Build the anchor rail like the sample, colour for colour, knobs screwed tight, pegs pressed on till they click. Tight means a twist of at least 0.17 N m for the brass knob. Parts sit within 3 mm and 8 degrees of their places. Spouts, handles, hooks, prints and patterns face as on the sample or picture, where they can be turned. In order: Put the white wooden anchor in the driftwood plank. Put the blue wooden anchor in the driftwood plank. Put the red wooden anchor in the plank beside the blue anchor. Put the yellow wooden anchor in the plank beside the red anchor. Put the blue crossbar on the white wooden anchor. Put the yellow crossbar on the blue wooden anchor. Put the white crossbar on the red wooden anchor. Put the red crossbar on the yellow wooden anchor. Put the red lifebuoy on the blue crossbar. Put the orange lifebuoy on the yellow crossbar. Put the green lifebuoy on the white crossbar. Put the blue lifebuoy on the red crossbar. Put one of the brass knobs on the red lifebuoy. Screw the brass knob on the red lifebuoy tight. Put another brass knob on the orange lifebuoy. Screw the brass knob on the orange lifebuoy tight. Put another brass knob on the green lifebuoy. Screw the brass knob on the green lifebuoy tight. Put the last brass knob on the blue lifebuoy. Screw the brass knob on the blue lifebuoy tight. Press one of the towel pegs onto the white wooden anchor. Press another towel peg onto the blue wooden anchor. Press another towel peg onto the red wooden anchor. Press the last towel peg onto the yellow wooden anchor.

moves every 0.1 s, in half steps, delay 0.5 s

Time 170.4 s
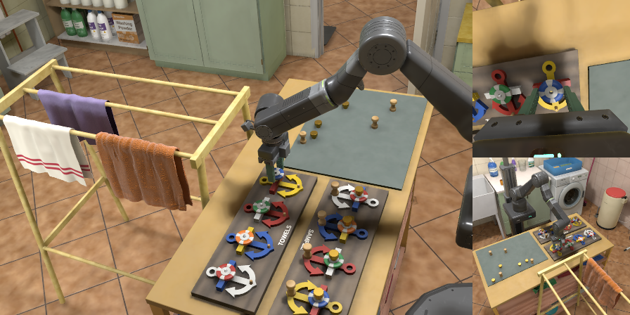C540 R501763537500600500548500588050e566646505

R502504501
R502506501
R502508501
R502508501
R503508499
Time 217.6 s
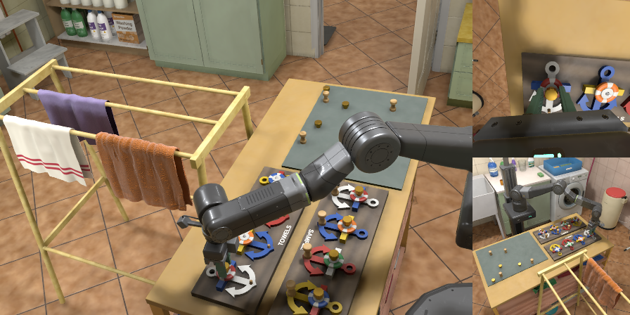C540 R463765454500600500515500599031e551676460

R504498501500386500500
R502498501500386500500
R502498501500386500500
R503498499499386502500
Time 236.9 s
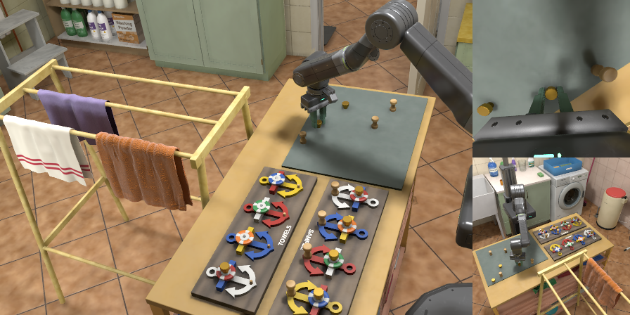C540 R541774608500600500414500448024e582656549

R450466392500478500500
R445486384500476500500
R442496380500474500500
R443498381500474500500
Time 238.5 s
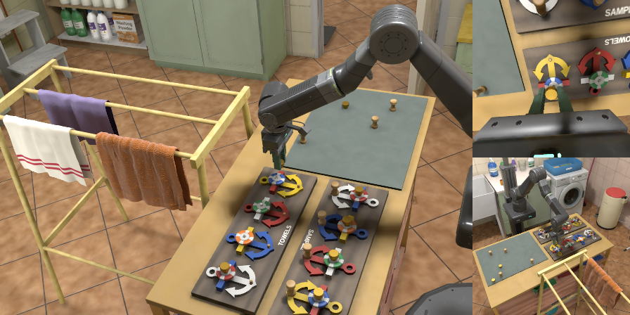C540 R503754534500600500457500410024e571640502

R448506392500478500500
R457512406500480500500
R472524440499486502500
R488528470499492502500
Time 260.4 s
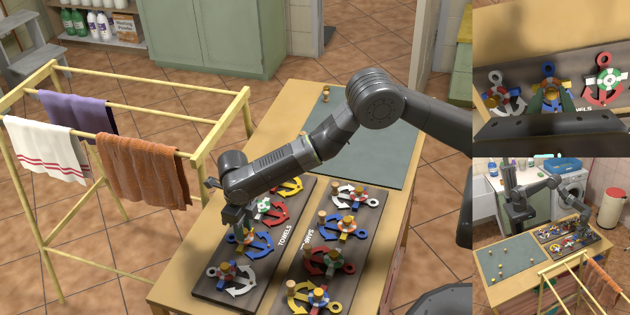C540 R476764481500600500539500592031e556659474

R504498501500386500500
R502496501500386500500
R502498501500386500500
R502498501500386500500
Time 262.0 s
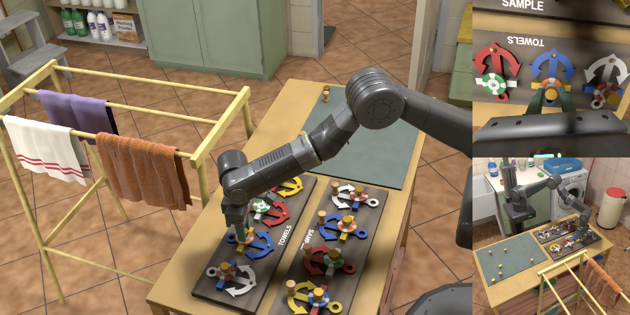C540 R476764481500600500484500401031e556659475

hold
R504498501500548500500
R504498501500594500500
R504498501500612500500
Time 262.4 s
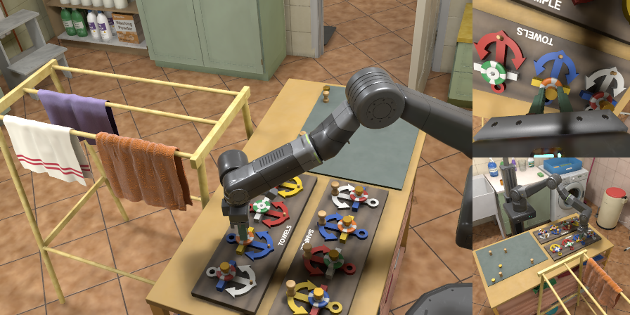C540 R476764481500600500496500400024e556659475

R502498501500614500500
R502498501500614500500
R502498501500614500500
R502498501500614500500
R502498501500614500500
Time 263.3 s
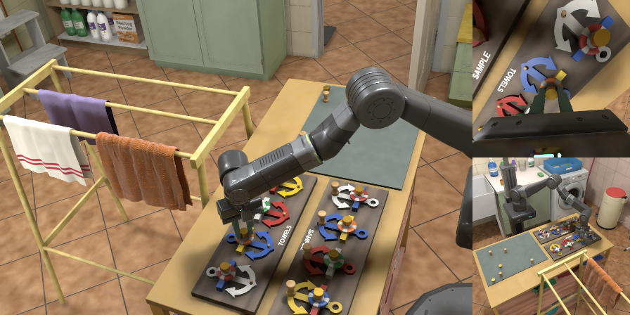C540 R476764481500600500403500477024e556659475

R502498501500614500500
R502498501500614500500
R502498501500614500500
R502498501500614500500
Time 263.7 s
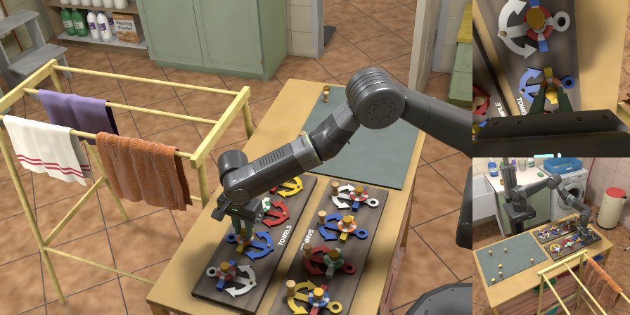C540 R476764481500600500419500558024e556659474

R502498501500614500500
R502498501500614500500
R502498501500614500500
R502498501500614500500
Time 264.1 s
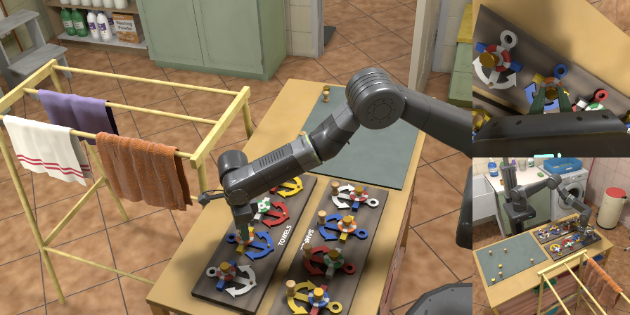C540 R476764481500600500490500599024e556659474

R502498501502614501500
R502498501502616501500
R502498501500614500500
R502498501499614502500
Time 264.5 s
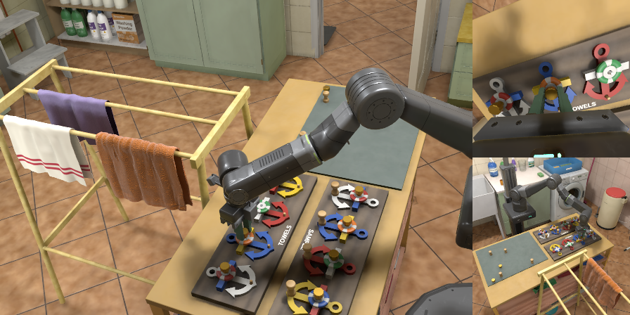C540 R476765481500600500568500573024e556659475

R502498501499614502500
R502498501500614500500
R504498501500614500500
R504498501500608500510
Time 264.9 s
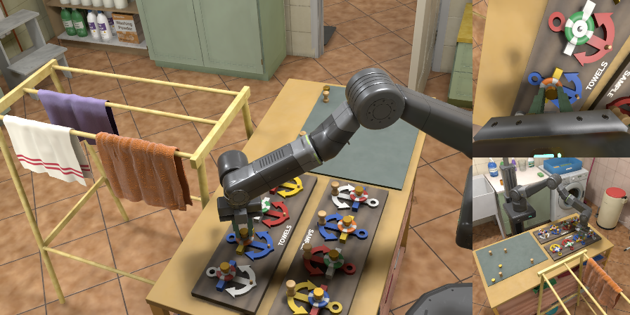C540 R476765481500600500600500497024e556659474

R502498501500490500507
hold
hold
hold
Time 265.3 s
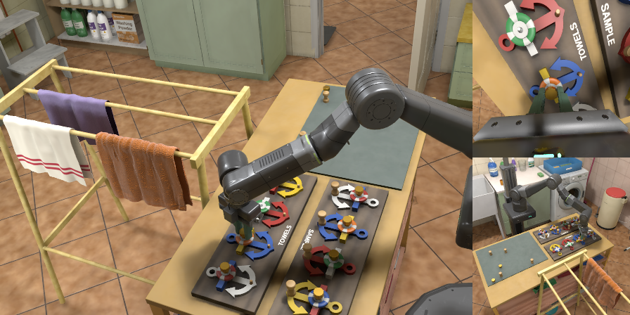C540 R476765481500600500564500423024e556659474

hold
hold
hold
R504498501499520502485
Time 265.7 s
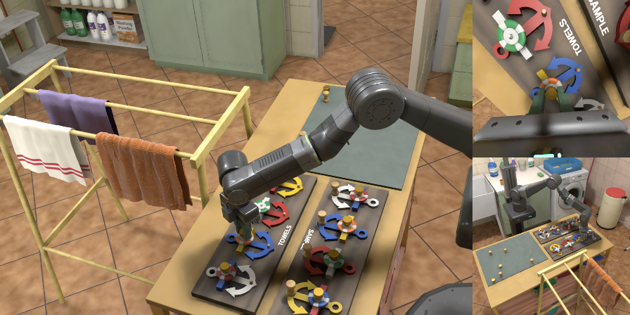C540 R476765481500600500559500420024e556659474

R504498501499540502500
R502498501500548500500
R502498501500546500500
R502498501500530500500
hold
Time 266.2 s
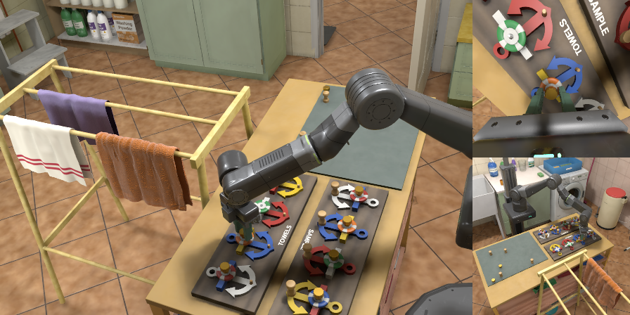C540 R476765481500600500559500420031e556659474

hold
R504498501500500500510
R504498501500500500507
hold
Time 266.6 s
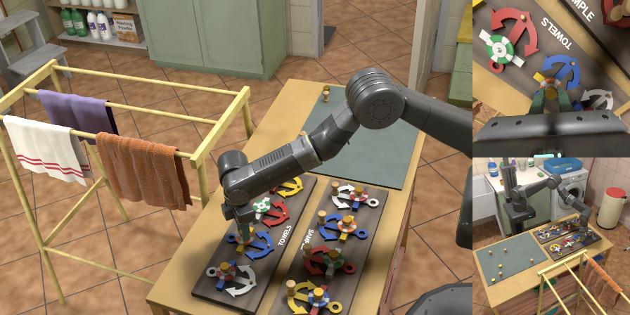C540 R476765481500600500532500405024e556659474

hold
R504496501500494500500
R504496501500454500500
R502498501499410502500
R502500501499390502500
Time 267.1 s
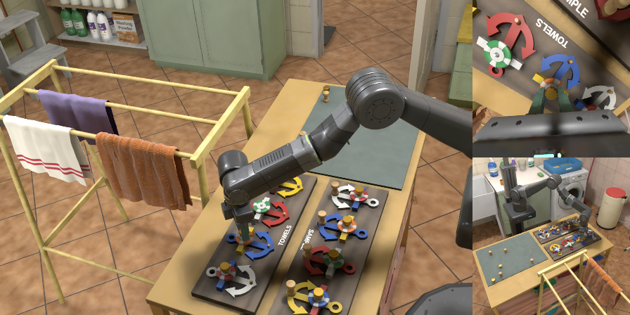C540 R476765481500600500528500404024e556659475

R502498501500386500500
R504498501500386500500
R504498501500386500500
R502498501500386500500
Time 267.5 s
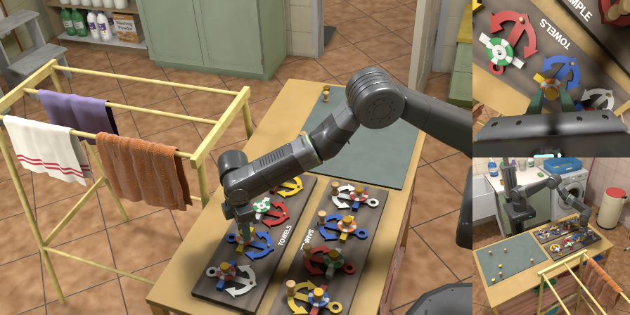C540 R476764481500600500541500409031e556659475

R502498501500386500500
R502498501500386500500
R502496501500386500500
R502498501500386500500
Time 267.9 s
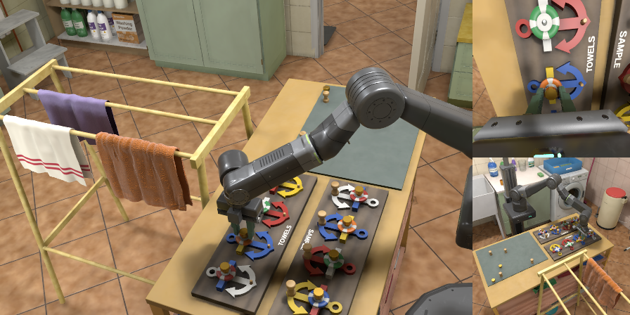C540 R476765481500600500595500469031e556659475

R504498501500386500500
R504498501500386500500
R502498501499386502500
R502498501499386502500
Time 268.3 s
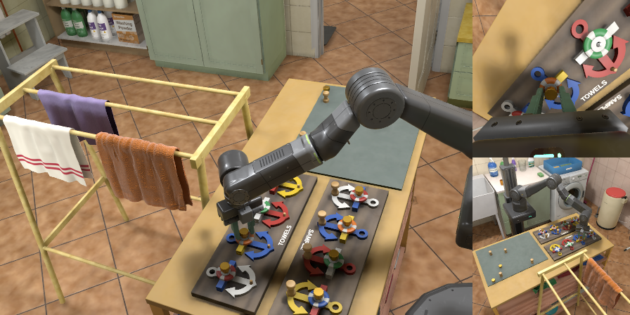C540 R476765481500600500586500551031e556659475

R502498501500386500500
R504498501500386500500
R504498501500386500500
R502496501502386501500
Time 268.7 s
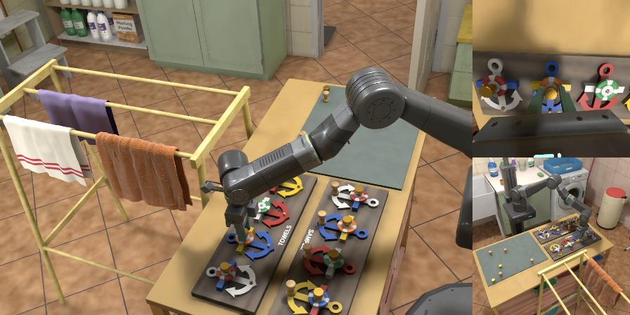C540 R476765481500600500519500598031e556659475

R502498501502386501500
R502498501500386500500
R504498501500386500500
R502498501500386500500
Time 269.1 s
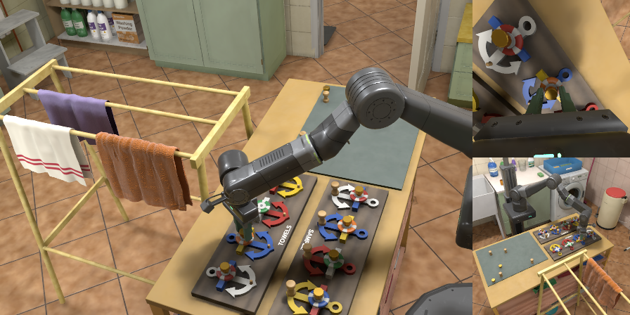C540 R476765481500600500438500579031e556659475

R502498501500386500500
R502498501500386500500
R504498501499386502500
R502496501499386502500
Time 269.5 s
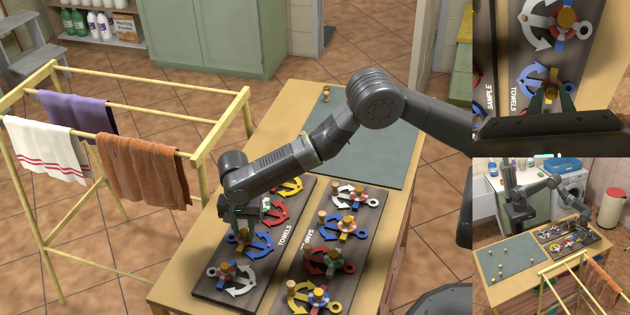C540 R476765481500600500400500506031e556659474

R502496501500394500484
R504498501500434500500
R504500501500476500500
hold
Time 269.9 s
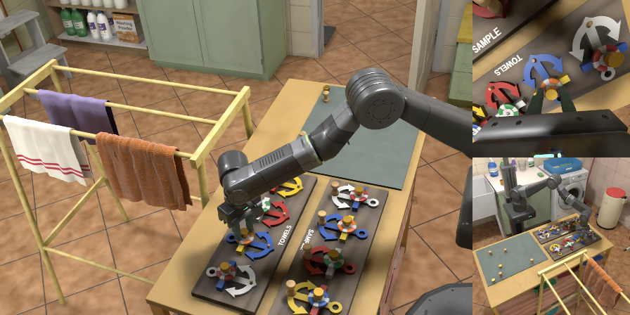C540 R476765481500600500430500429031e556659474

hold
R502498501500500500500
hold
hold
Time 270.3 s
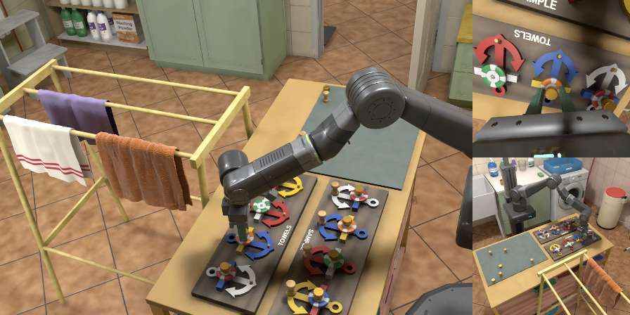C540 R476765481500600500493500400031e556659475

R502498501500534500500
R502498501500570500500
R504498501500586500500
R504498501500582500500
R502498501500562500500
R502498501500488500500
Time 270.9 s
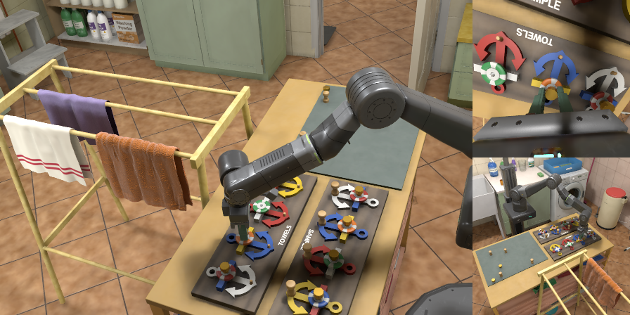C540 R476765481500600500495500400024e556659474

hold
hold
hold
hold
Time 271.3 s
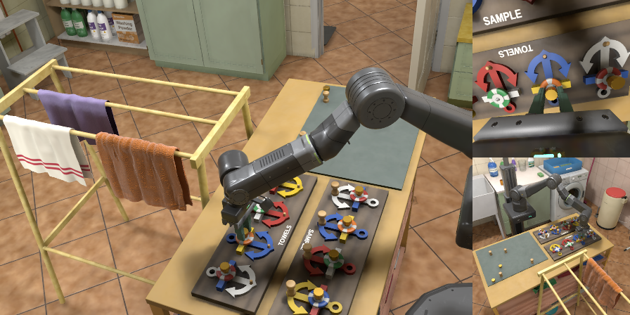C540 R476765481500600500444500417024e556659474

R504498501500520500500
R504498501499538502500
R502498501499530502500
R502498501500514500500
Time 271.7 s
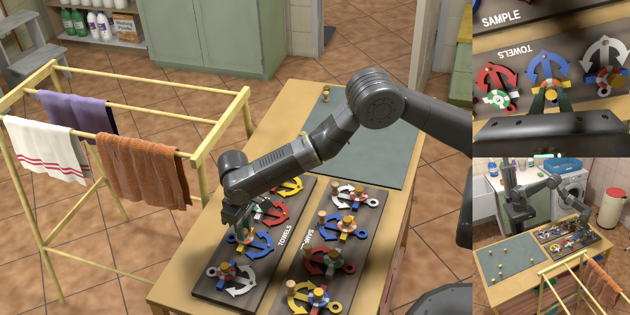C540 R476765481500600500448500415024e556659474

hold
hold
R504498501500514500500
R504498501500528500500
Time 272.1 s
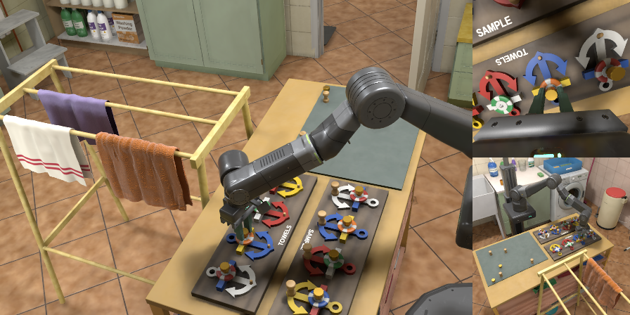C540 R476765481499600500435500424024e556659474

R504498501500534500500
R501498503500532500500
R501498503500520500500
hold
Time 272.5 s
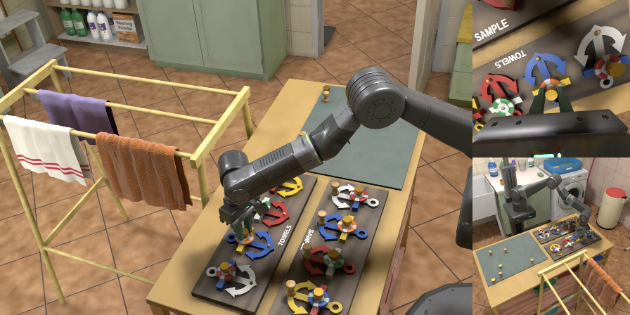C540 R476765481500600500432500426024e556659474

R504498501
hold
R504498501500504500500
R504498501500514500500
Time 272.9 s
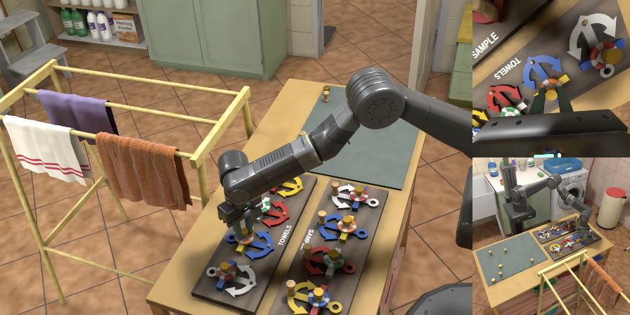C540 R476765481500600500418500443024e556659474

R504498501500526500500
R504498501500534500500
R504498501500534500500
R503498503500522500500
hold
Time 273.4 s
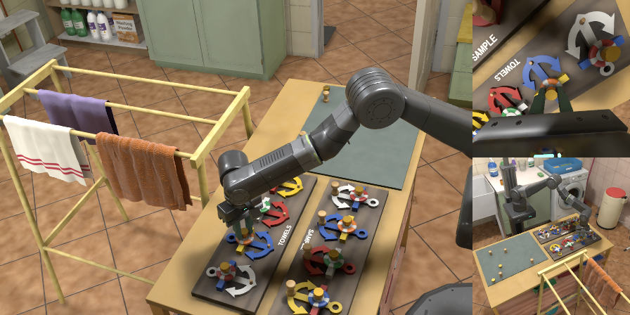C540 R476765481500600500416500445024e556659475

hold
R504498501500502500510
hold
hold
